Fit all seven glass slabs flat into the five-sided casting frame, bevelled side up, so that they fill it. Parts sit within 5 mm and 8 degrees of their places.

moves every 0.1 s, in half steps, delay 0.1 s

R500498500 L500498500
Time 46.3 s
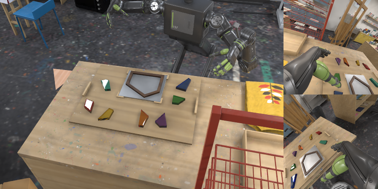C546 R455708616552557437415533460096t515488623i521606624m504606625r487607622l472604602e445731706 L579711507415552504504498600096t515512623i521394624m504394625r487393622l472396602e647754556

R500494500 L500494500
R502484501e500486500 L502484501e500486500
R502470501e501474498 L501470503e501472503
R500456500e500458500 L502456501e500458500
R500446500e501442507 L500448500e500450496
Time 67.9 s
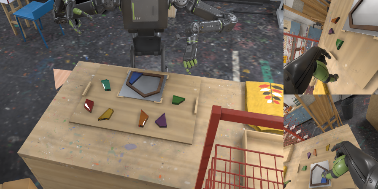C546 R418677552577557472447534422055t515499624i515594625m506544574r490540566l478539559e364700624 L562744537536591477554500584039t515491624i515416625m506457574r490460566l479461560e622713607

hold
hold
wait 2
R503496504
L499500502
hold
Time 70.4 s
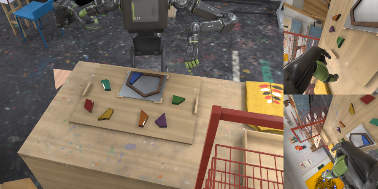C546 R439659541589462474521584449055t515499624i515594625m506544574r490540566l478539559e366706619 L563745536537590477553500585039t515491624i515416625m506457574r490460566l479461560e622713607

R485468439566500401500e508516484
R472482429572500397500e508516484
R463500417579500394500e511520483
R453520408582500391500e511518481
R449548404586500388500e511516483
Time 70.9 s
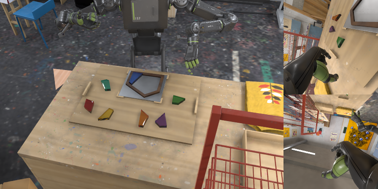C546 R431651522532431436589546494055t515499624i515594625m506544574r490540566l478539559e368710614 L563744536537590477553500585039t515491624i515416625m506457574r490460566l479461560e622713607

R448576401588502387500
R449604404588506387500
R454632413589510386500
R462654428587516389500e513518482
R471672446587524391500e514514480
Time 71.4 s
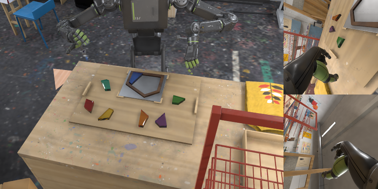C546 R416677494484497401583446488055t515499624i515594625m506544574r490540566l478539559e371714609 L563745536537590477553500585039t515491624i515416625m506457574r490460566l479461560e622713607

R479680465583532394500e515514478
R487678485577538402500e516512477
R495674502573546409500e517510475
R500654518566552419500e520510472
R505632527558558431500e522510468
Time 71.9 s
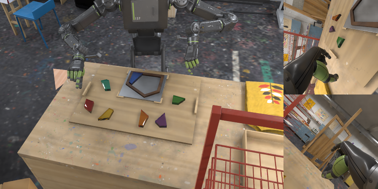C546 R411723486494570429510430430055t515499624i515594625m506544574r490540566l478539559e375718604 L563745536537590477553500585039t515491624i515416625m506457574r490460566l479461560e622713607

R506604529549562441500e522504464
R507578528539564452500e525504463
R506556525530562461500e526502461
R505536522522560473500e526500461
R504520520515560478500e527498462
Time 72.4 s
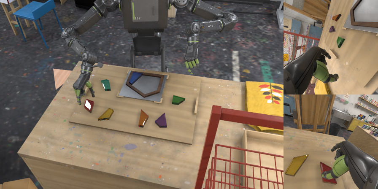C546 R413756494516592465433484427055t515499624i515594625m506544574r490540566l478539559e381720595 L563745536537590477553500585039t515491624i515416625m506457574r490460566l479461560e622713607

R502506514508556484500e526496464
R501498512503552488500e526494466
R501492512501548494500e525494468
R499486511497544496500e523492471
R498484508495540497500e521492475
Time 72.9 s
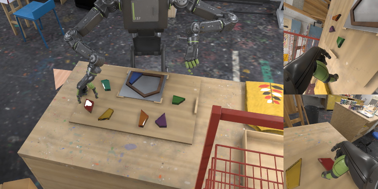C546 R414758498512592464405500468055t515499624i515594625m506544574r490540566l478539559e387719586 L563745536537590477553500585039t515491624i515416625m506457574r490460566l479461560e622713607

R498482508494534499500e520494477
R500482509496530500500e517494479
R498484508496524500500e515494483
R499486506496520500500e511492486
R500490504497514501500
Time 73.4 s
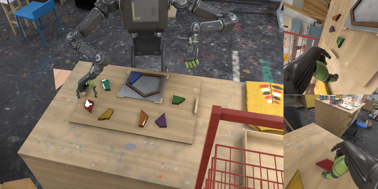C546 R413754500501590457400501499055t515499624i515594625m506544574r490540566l478539559e392717581 L563745536537590477553500585039t515491624i515416625m506457574r490460566l479461560e622713607

R500492504497508501500
hold
R498498504500502500500
hold
hold
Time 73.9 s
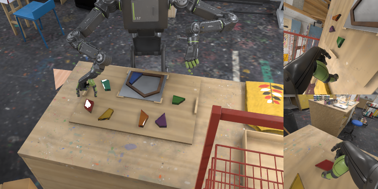C546 R413753500498590456400500506055t515499624i515594625m506544574r490540566l478539559e393716579 L563745536537590477553500585039t515491624i515416625m506457574r490460566l479461560e622713607

R499516502
R499532502
R499534502
R499524502
R499514502
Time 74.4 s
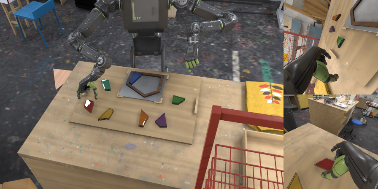C546 R413758500497590456400500507055t515499624i515594625m506544574r490540566l478539559e394719580 L563745536537590477553500585039t515491624i515416625m506457574r490460566l479461560e622713607

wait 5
R497496501
hold
hold
hold
R497508501t500506500i500493500
R496520503
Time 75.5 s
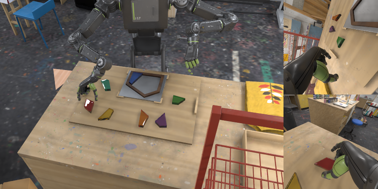C546 R413760500498590456400500506055t515499624i515594625m506544574r490540566l478539559e394719580 L563745536537590477553500585039t515491624i515416625m506457574r490460566l479461560e622713607

R496528503499500502500t500506500i500493500
R496530503t500506500i500494500
R499530502t500506500i500494500
R499528502t500505500i500494500e504506502
R501520503t500505500i500494500e502502501
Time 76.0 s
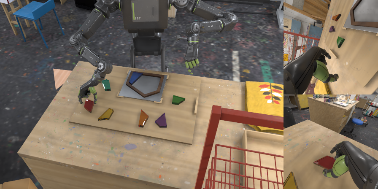C546 R412767500497590456400500507041t515508624i515584625m506544574r490540566l478539559e395722581 L563745536537590477553500585039t515491624i515416625m506457574r490460566l479461560e622713607

R499512502t500505500i500495500
Ri500495500
Rt500504500i500495500
Rt500504500
Rt500504500i500501500
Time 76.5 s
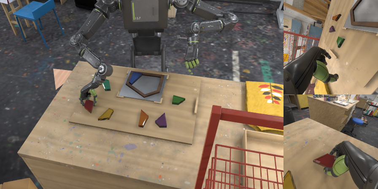C546 R412771500497590456400500507030t515515624i515576625m506544574r490540566l478539559e395723581 L563745536537590477553500585039t515491624i515416625m506457574r490460566l479461560e622713607

Rt500503500i500497500
Rt501509499i501490499m500500498r500500498l500500498
Rt501515498i502482497m500500497r500500497l501500497
Rt501516497m500500497
Rt501518497i502482496m500500497r500500497l501501497
Rm500500497r500500497
R499494502m500500497l500500498
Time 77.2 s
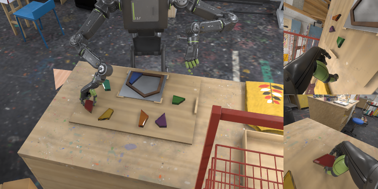C546 R412771500497590456400500506027t515517624i515574625m506544571r490540563l479539556e395723581 L563745536537590477553500585039t515491624i515416625m506457574r490460566l479461560e622713607

R499486502m500500497r500500497l500500498
R501468503498498499500
R504454506498494499500t502518497m500500497r500501497l500501498
R523448520500482500500
R547452536500470500500m500500497r500501498l500501498
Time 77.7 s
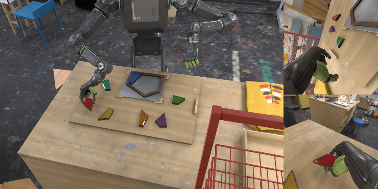C546 R412766500498589455400500504027t514517624i515574625m506544566r490540559l479540553e393721582 L563745536537590477553500585039t515491624i515416625m506457574r490460566l479461560e622713607

R564468547500464500500e477488515
R570482552500462500500
R571490550500462500500m500501499r499501499l500501499
R571496550500464500500
R571498550500464500500
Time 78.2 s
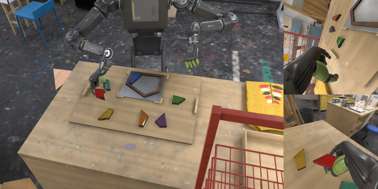C546 R429758511512589457404499473027t514517624i515574625m506544563r490541557l478541551e388719586 L563745536537590477553500585039t515491624i515416625m506457574r490460566l479461560e622712607

R572498553501462498500e498502504
R572498553501462498500
R573496551500462500500
R573496551500462500500
R571498550500464500500e510504494
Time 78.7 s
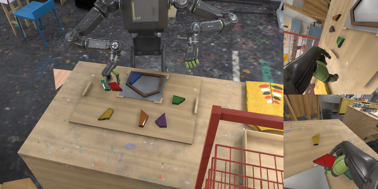C546 R450759525526589463419499442028t514517624i515574625m506545563r490542556l478542551e388721587 L563745536537590477553500585039t515491624i515416625m506457574r490460566l479461560e622713607

R571498550501464498500e512504490
R573498551501462498500e517506488
R573498551500462500500e520510487
R571496550500462500500e524510487
R571498550500464500500e526510484
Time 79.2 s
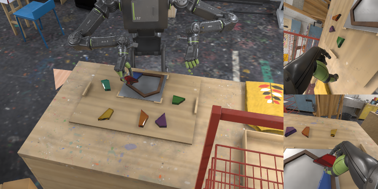C546 R470759538536590474443499418028t514517624i515574625m506545563r490542556l478542551e392723584 L563745536537590477553500585039t515491624i515416625m506457574r490460566l479461560e622713607

R569500549500464500500t503518497r500501499
R567502546500466500500
R559504542501468498500
R544508533501476498500
R526510519500486500500
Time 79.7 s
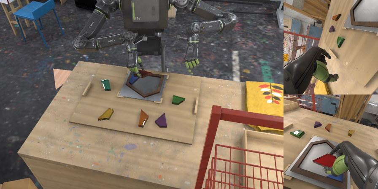C546 R487760549542590486470499405028t515517624i515574625m506545563r490543556l478542551e399727580 L563745536537590477553500585039t515491624i515416625m506457574r490460566l479461560e622713607

R511506510
hold
hold
hold
R497500501
R498504499e499494497
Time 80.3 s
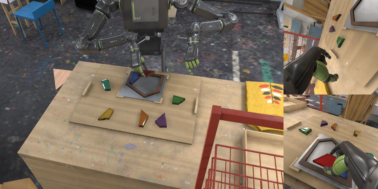C546 R493762553543590490479499402028t516517624i515574625m506545563r490543556l478542551e402728580 L563745536537590477553500585039t515491624i515416625m506457574r490460566l479461560e622713607

R498510499
R497512501
R498516504
R498516504
R499514502
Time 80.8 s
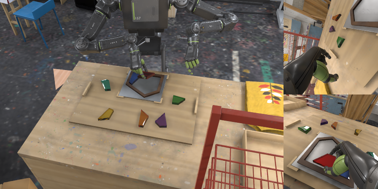C546 R493765553543590490478500402028t516517624i515574625m506545563r490543556l478542551e401729580 L563745536537590477553500585039t515491624i515416625m506457574r490460566l479461560e622713607

R497510501
R496506503
R497504505
hold
R498498504
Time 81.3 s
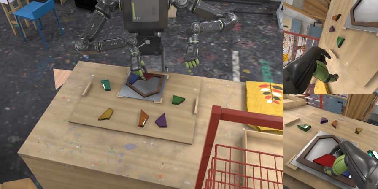C546 R493768553543590490478499402028t516517624i515574625m506545563r490543556l478542551e401730582 L563745536537590477553500585039t515491624i515416625m506457574r490460566l479461560e622713607

R498498504
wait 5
R498500504
hold
Rt500518497
hold
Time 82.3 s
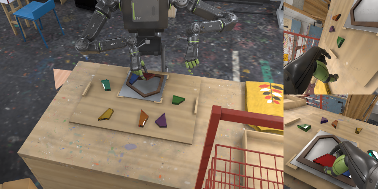C546 R493768553543590490478500402027t516517624i515574625m506545563r490543556l478542551e401730582 L563745536537590477553500585039t515491624i515416625m506457574r490460566l479461560e622713607

hold
Rt500509499i501491499 L486506487499496497500t500509500i500491500
R497502501t501500500i500499500 L471516468497494496500
R497502501t500498500i500502500 L454524449496490494500
Rt500495500i500504500 L446530438496488494500i500498500
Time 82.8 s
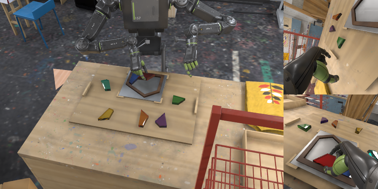C546 R493768553543590490478500402028t516517624i515575626m506545563r490543556l478542551e401730582 L561746533538589477551500586049t515497625i515409625m506457574r490460566l479461560e619718603

R499498502t499489500i500510500m500499503r500499502l500499501 L439534433496488494500
R501494503t498484500i500514500m500499506r500498506l501497503 L441534433495486493500
R501478503t497484499i500510499r500499504l500498504 L440536435495486491500
R496460498500504500500t498494500i500504500m500500506r500499503l501498506 L444538437495488491500
R485458481500516500500t500501500m500500506r500499505e503482484 L451536445496490494500
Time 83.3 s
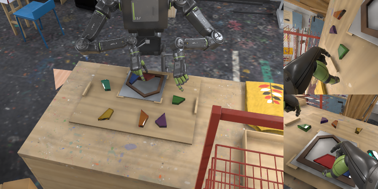C546 R493767553543590490478500402049t515502624i515589626m506543568r490541560l478540553e401730582 L546756515547586480540500592053t515500624i515407625m506457574r490460566l479461560e597732584

R473468464500526500500t500505500l501500504e503484486 L461530457495492496500
R464478451500534500500r500500504e502490492 L475524470497494496500
R461488448500536500500t500502500m500500501r500500502l500500502e502496496 L486518484497496496500
R461492448498536499500e504498497 L495508493
R461496448498536499500r500500501e504500495
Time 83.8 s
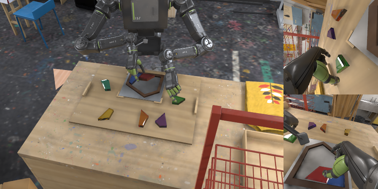C546 R485760543540590481456500410047t515504624i515589626m506543574r490540565l479539559e402727579 L537764505553583482533500594053t515500624i515407625m506457574r490460566l479461560e583735577

R461498448500536500500e507500495 L501498503499500502500
R462498446500536500500e512500493
R462498446499538502500e513500491
R460498445499538502500e517498488 L499498502
R462498446500536500500
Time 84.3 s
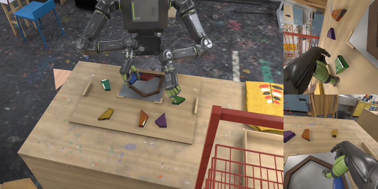C546 R475759529533590470431500428047t515504624i515589626m506543574r490540566l478539560e404727577 L536764504552583481533501594053t515500624i515407625m506457574r490460566l479461560e583735577

R461498448498536499500
R461498448498536499500
R462498446499536502500
R462498446499536502500
R462498446498536499500e528490480
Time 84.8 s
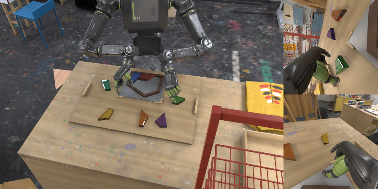C546 R463759512519590460409500458047t515504624i515589626m506543574r490540566l478539560e409727574 L536764504552583481533501594053t515500624i515407625m506457574r490460566l479461560e583735577

R462496446498536499500e528486478
R462496446500536500500
R462498446500536500500
R460500445497536501500
R463502444497536501500
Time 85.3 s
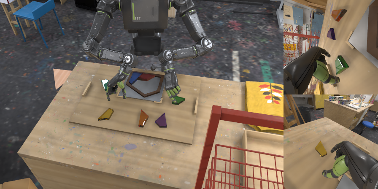C546 R452760497505590456401501490047t515504624i515589626m506543574r490540566l478539560e417724569 L536764504552583481533501594053t515500624i515407625m506457574r490460566l479461560e583735577

R463502444499536502500
R464506447500536500500
R466510452498534499500
R475514465497524501500
R481512480499514502500
